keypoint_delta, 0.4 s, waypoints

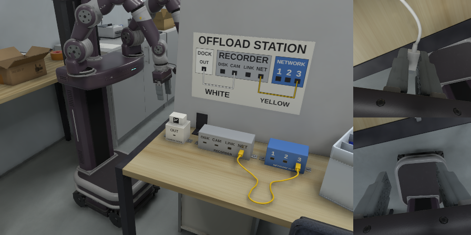R -56 492 1237, 8 100 1, -45 5 -89, 66. L 79 525 1367, 6 100 -4, -86 4 -51, 16. Base. Camera 588, 0 44 90, 100 0 0

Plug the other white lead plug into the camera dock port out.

R599534462460503507462496506 L500500500513499508487501492 B500500500
